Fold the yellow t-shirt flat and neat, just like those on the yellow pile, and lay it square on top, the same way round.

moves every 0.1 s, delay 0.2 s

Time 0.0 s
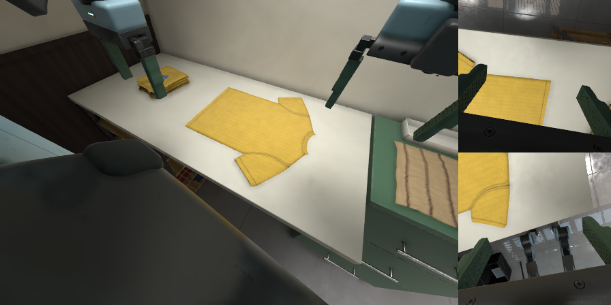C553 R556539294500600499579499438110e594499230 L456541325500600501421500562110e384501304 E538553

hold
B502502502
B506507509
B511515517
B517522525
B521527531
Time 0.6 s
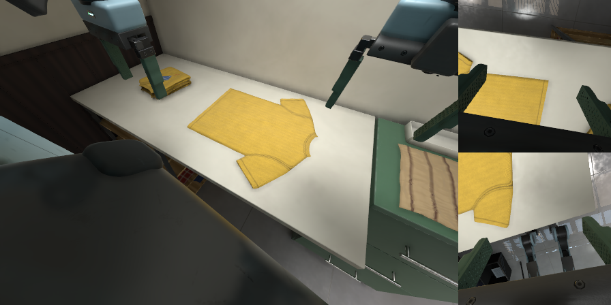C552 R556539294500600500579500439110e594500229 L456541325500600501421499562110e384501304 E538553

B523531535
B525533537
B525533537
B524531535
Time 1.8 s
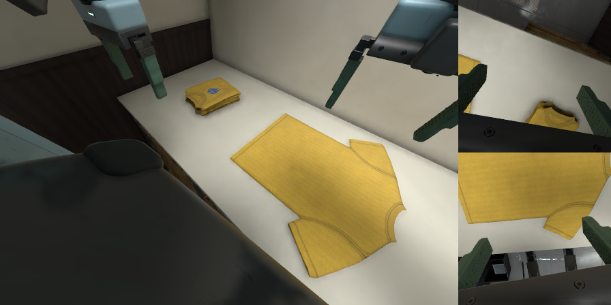C553 R556539294500600499579499438110e594499230 L456541325500600501421500562110e384501304 E538553

hold
hold
hold
hold
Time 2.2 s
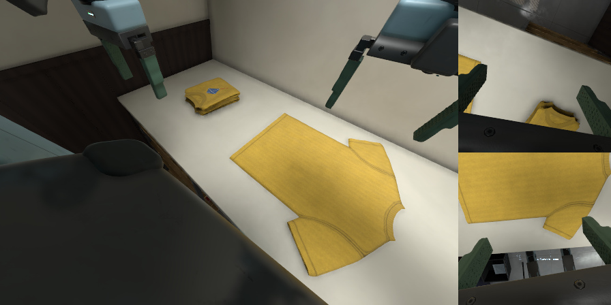C553 R556539294500600499579499438110e594499229 L456541325500600501421500562110e384501304 E538553

L500501501500499500500
L499502502500497499500
L498502502499496498500
L497504503498494497500
L496505504498491497500e493510499
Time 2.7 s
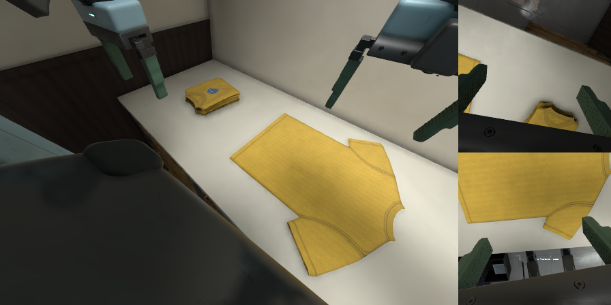C553 R556539294500600499579500438110e594499230 L456542326501600501420500560110e383501304 E538553

L496507505498490497500e493510498
L496508506498488496500e492515500
L497510507497487495500e492519502
L498512507496486495500e492520502
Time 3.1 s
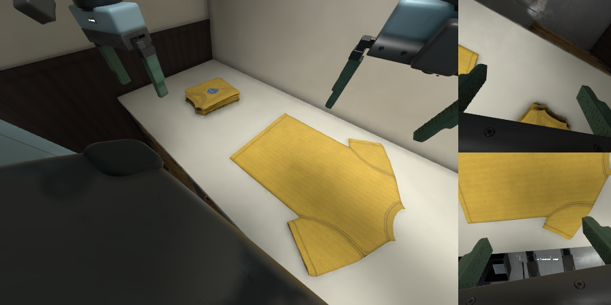C553 R556539294500600499579500438110e594499230 L455544327506600498414506550110e381506304 E538553

L500514507495485495500e494522504
L502516507494485495500
L504517506493485495500e496526506
L507518505492484495500e498529508
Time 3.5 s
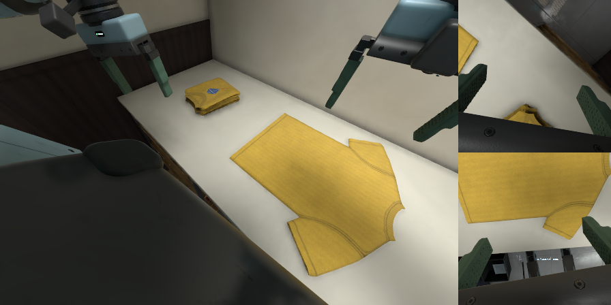C553 R556539294500600499579500438110e594499230 L454549331514599494406516529110e377515305 E538553

L510519505492484495500e501531510
L514520504492485496500e505528512
L519520502491486497500e508526515
L522520501490487498500e513527517
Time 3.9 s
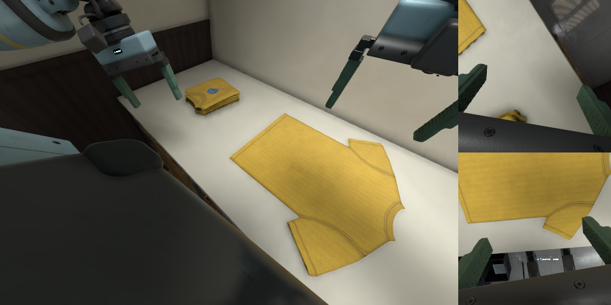C553 R556539294500600499579500439110e594499230 L457557333525596487403525504110e377528309 E538553

Re500500500 L525519500491488500500e516525518
L528518498492488501500e519521519
L531516496492489501500e521516519
L532516494493491503500e525515520
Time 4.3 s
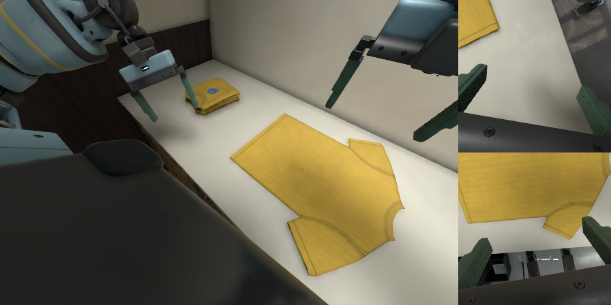C553 R556539294500600499579499438110e594499230 L466566334531593479406527480110e382539316 E538553

L533513493494492504500e529511521
L533512492495492505500e530505520
L531511491497492506500e529501518
L530509491498492507500e529497517
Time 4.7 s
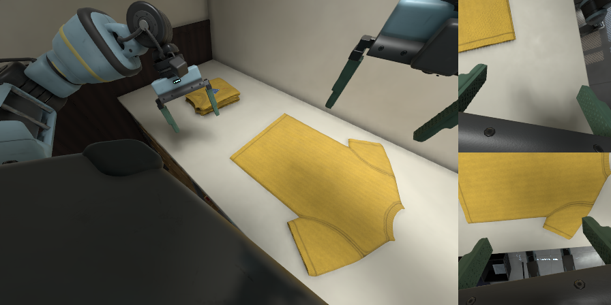C553 R556539294500600499579499439110e594500230 L481573331530592473409520464110e394546325 E538553

L528508491500493508500e530494516
L526507491501493508500e532491515
L524507492503493508500e530488513
L520506494504493508500e527486510
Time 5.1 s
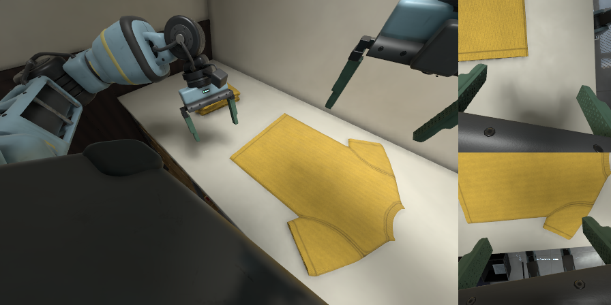C553 R556540294500600499579499438110e594500230 L494578327523594474412508453110e407545333 E538553

L517505496505493507500e527485508
L515505497505494507500e524482506
L512504498506494507500e521484505
L511502499506494506500e521482503
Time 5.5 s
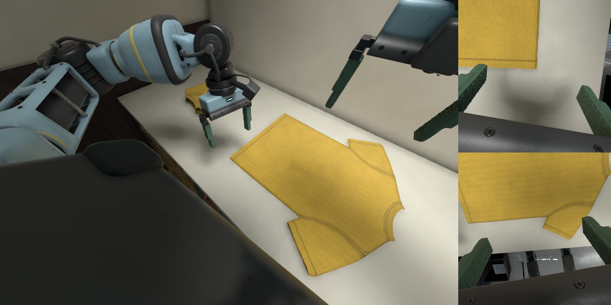C552 R556539294500600499579500438110e594499230 L503580325514597481418501443110e420539337 E538553

Re500502500 L508504500506494506500e517485502
L506501502506495504500e514484501
L503503501505496504500e512490501
Re500498498 L504499502505496503500e510488500
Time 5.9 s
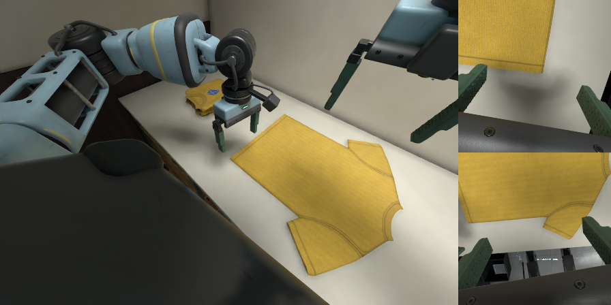C552 R556540295500600500579500438110e594500230 L509582325506599491423499436110e429532339 E538553

L503501502504497503500e508491500
L502500502503498502500
hold
L500501500501499500500
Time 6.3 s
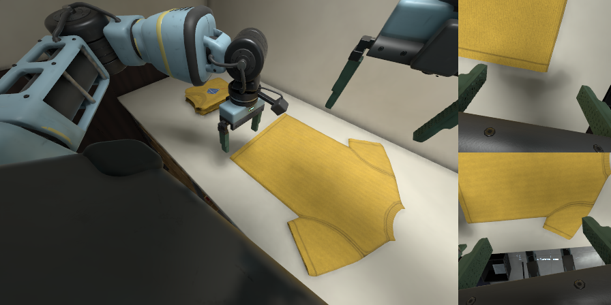C553 R556539294500600499579500439110e594499229 L510582325501600498427499431110e434527339 E538553

hold
hold
R500503498500504500460 L500500500500500500460
R499506496500507500460 L500501500500500500460
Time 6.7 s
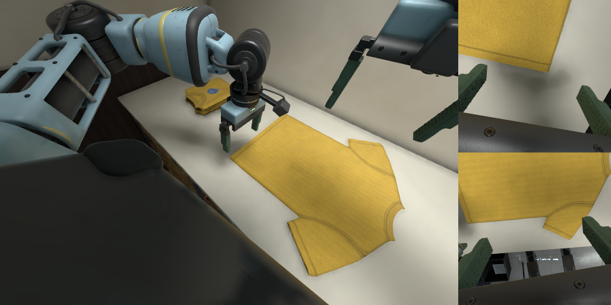C553 R556539294500600499579500438110e594499229 L510582325500600500428500430110e434526339 E538553

R499508495500509500460 L500502500500500500460
R499509495500510500460 L500502500500500500460
R499510494500511500460 L500502500500500500460
R499510493500512500469 L500503500500500500467
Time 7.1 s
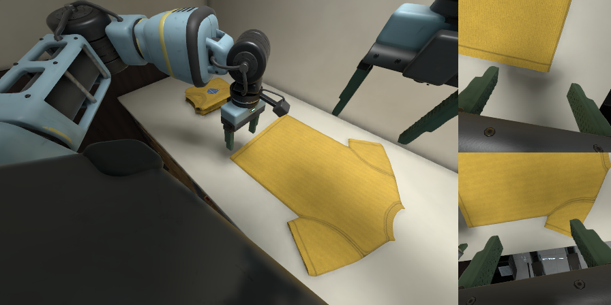C553 R556542293500600499573499432076e595499229 L510583325500600500428500430077e434527339 E538553

R498510493500513500500 L500503500
R498511492500514500500 L500502500
R499512492500514501500 L500502500
R499512492500514501500 L500503500
